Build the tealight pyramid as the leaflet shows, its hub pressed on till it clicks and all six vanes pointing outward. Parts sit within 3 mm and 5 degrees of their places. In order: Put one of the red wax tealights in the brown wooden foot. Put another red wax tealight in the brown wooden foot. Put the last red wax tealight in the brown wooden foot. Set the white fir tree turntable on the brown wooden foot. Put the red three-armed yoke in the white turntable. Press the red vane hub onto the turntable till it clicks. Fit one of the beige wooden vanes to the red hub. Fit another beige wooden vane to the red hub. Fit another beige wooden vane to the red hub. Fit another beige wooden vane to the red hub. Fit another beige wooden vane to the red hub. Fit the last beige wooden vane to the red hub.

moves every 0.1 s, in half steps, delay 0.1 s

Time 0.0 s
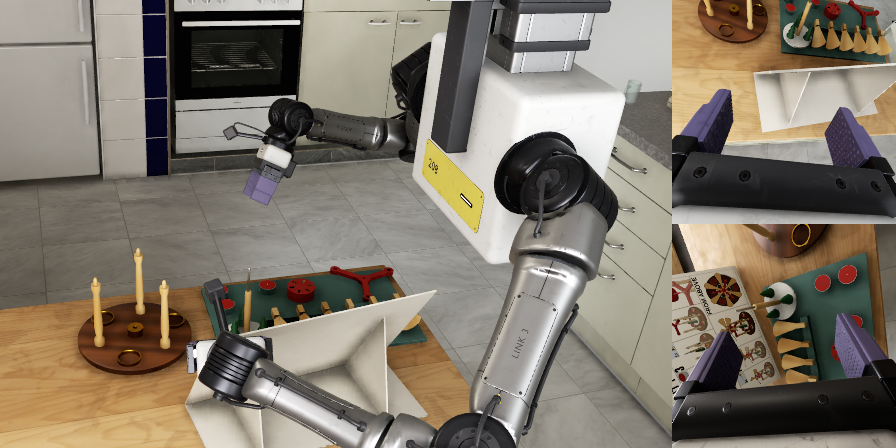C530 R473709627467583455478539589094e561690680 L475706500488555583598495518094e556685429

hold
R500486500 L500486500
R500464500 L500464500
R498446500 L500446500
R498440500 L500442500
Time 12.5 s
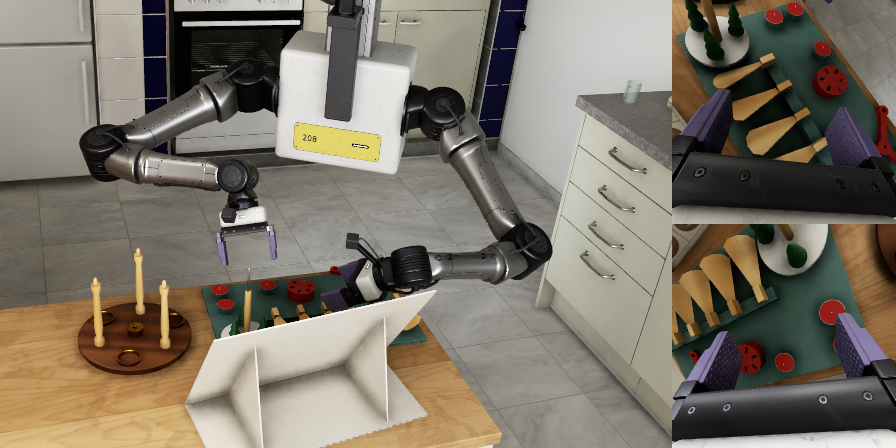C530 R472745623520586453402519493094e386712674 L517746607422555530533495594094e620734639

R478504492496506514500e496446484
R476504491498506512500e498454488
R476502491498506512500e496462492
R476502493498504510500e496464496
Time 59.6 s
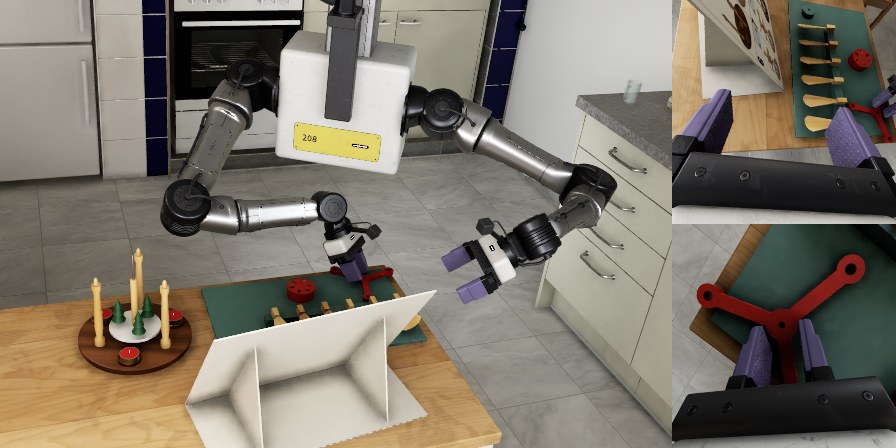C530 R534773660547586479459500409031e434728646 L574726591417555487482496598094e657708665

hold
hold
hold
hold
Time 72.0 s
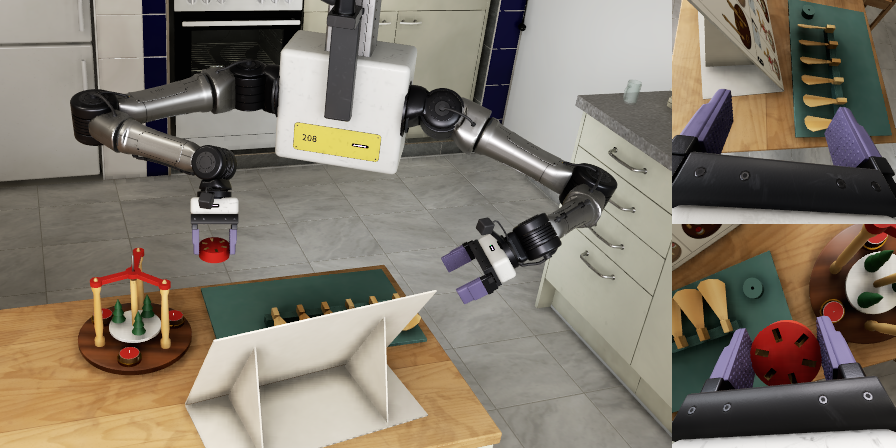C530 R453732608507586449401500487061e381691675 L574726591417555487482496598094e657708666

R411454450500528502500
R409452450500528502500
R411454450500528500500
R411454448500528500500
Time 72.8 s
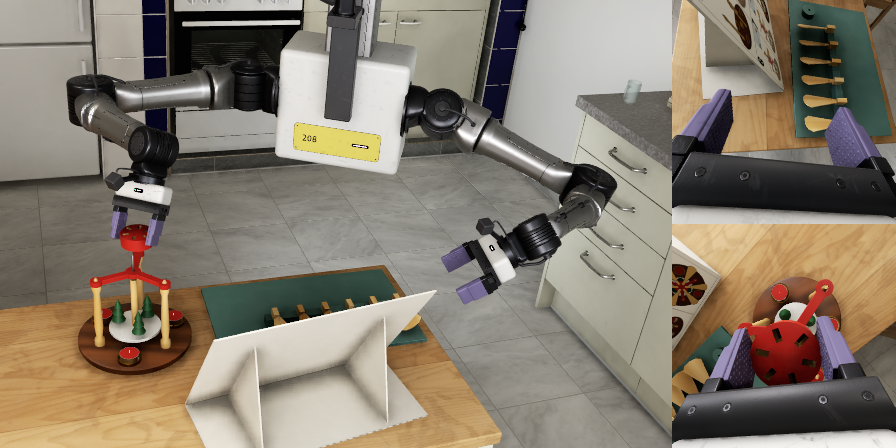C530 R418717589487586450403500525061e378684679 L574726591417555487482496598094e657708666

R496522498
R500512500
R500502500
hold
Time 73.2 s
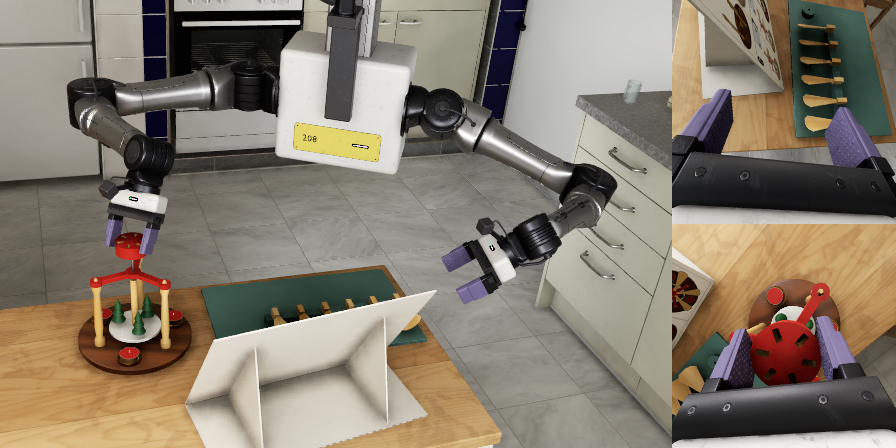C530 R417721588486586450404500527061e378685679 L574726591417555487482496598094e657708665

hold
R502508500
R502516502
R500524502
R500526500
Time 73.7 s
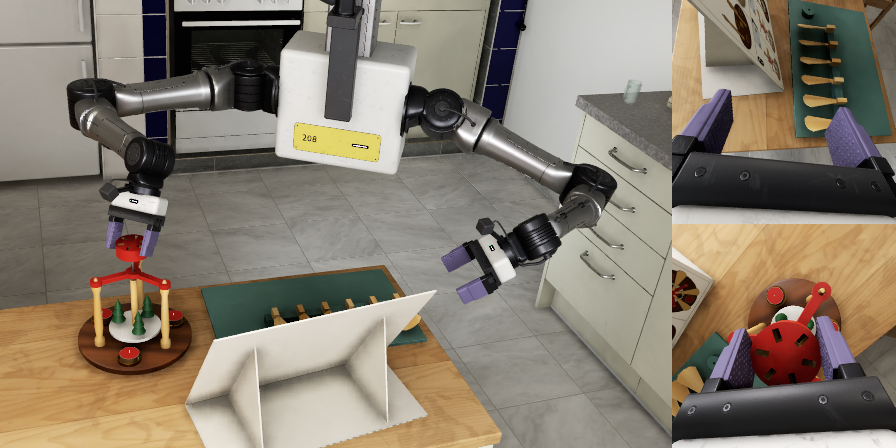C530 R417722588486586450404500527061e378686679 L574726591417555487482496598094e657708665

R500528500
R500526500
R500524502
R500522502
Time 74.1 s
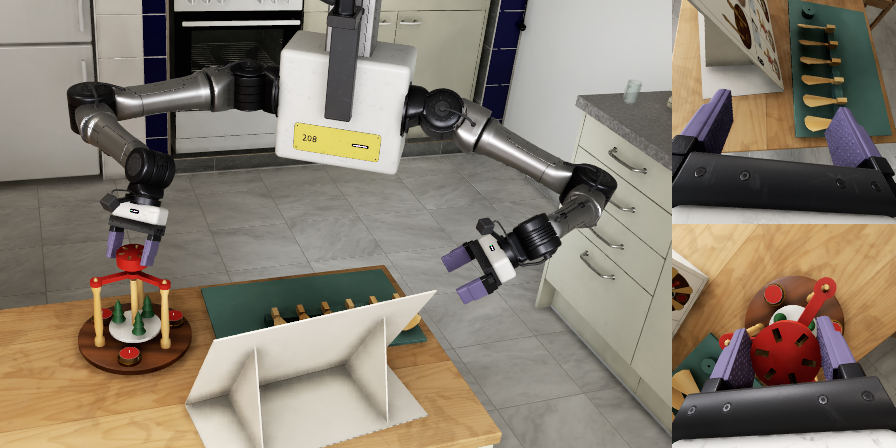C530 R417728588486586450404500526061e378689679 L574726591417555487482496598094e657708665

R500532504
R502538504
R502536504
hold
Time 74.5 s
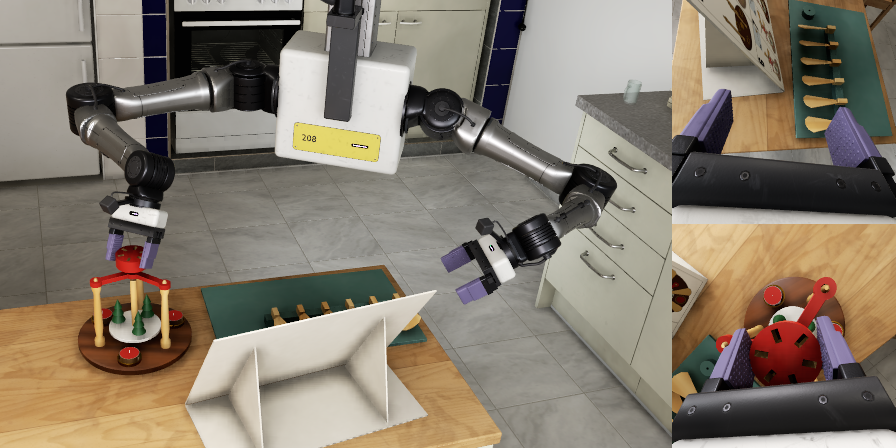C530 R417729588486585449404500527062e378689680 L574726591417555487482496598094e657708666

R502524504502500500500
R502524504
hold
R502522504
R502514502
R502504502
R502498502
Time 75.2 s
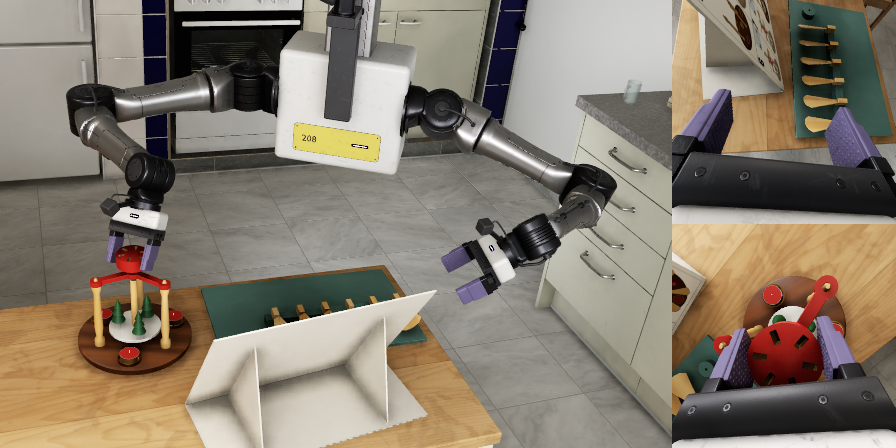C530 R417730588486585449404500527061e378690680 L574726591417555487482496598094e657708665

R500492500
R500490500
hold
hold
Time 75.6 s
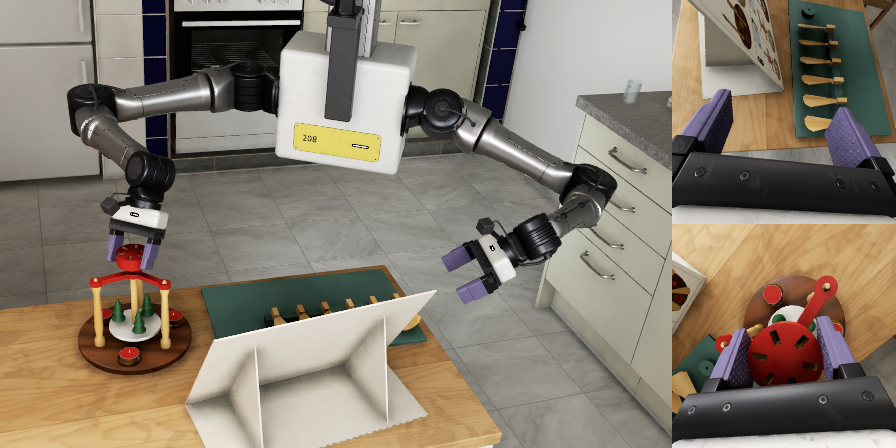C530 R417729588486586450404500527061e378689679 L574726591417555487482496598094e657708665

hold
R500506500
R500510500
R500508500
R500504500
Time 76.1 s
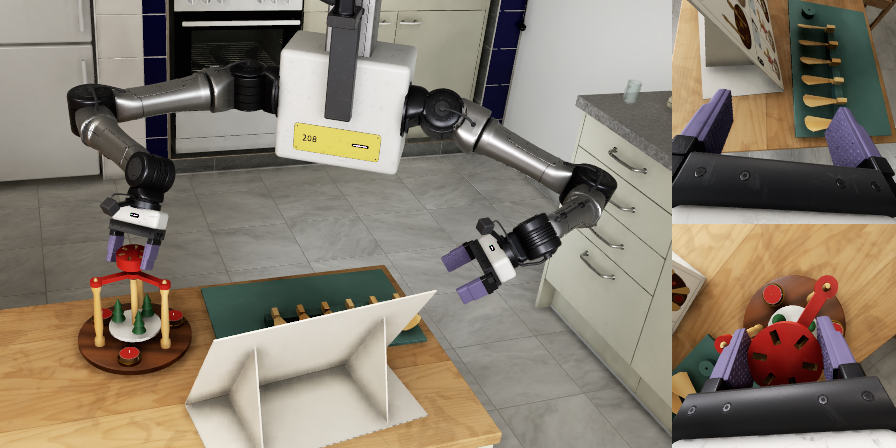C530 R417730588486586450404500527061e378690679 L574726591417555487482496598094e657708665

hold
hold
R500502500500500500511
hold
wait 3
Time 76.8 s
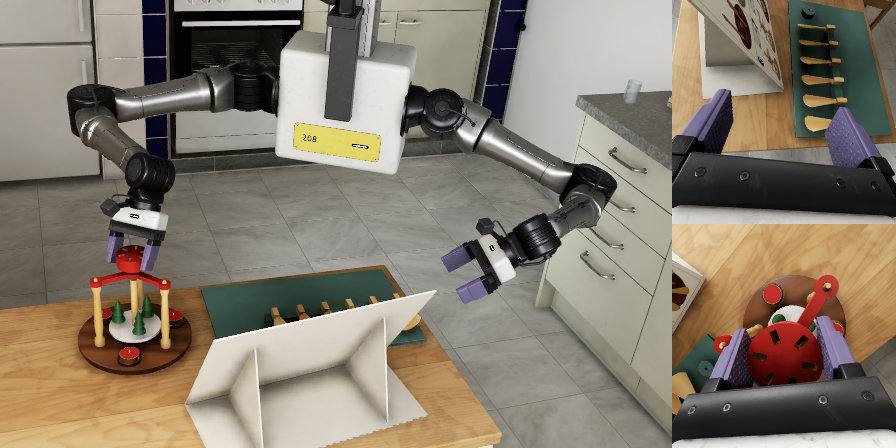C530 R417730588486586450404500527066e378690679 L574726591417555487482496598094e657708665

hold
R500488500
R500466500
R500438500e498468500
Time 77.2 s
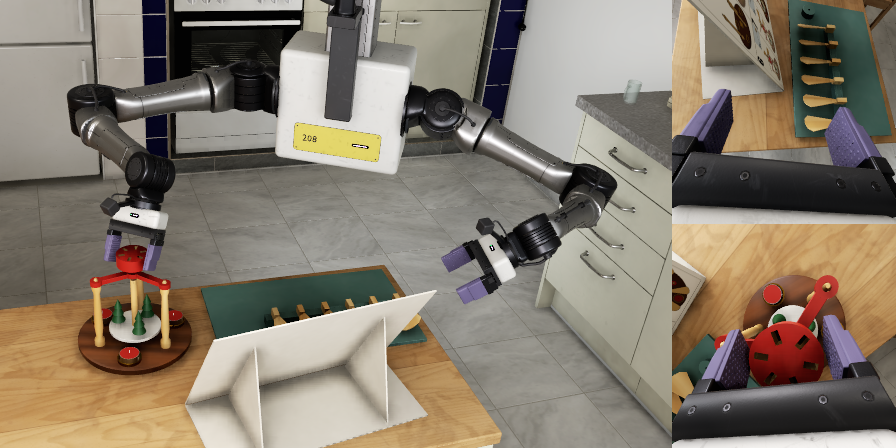C530 R417729588486586450404500527072e378690679 L574726591417555487482496598094e657708665

R502414500
R522422508500494500500
R558456519500486500500
R585498530500480500500
